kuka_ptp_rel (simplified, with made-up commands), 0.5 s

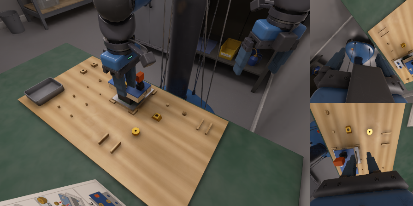R joints 15 5 95 0 -100 111, 457 -320 147, 1 0 -100, 80 -60 0, 33. L joints -24 12 96 0 -108 24, 468 40 202, 0 0 -100, 0 -100 0, 94. Torso joints 845. Base. Camera 823 -280 481, -66 8 -74, 10 100 2

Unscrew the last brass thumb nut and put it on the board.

R: PTP_REL {A1 4.90, A2 -7.67, A3 3.08, A4 0.17, A5 4.43, A6 48.25}
L: PTP_REL {A1 -0.01, A2 0.10, A3 -0.18, A4 0.00, A5 0.05, A6 0.01}
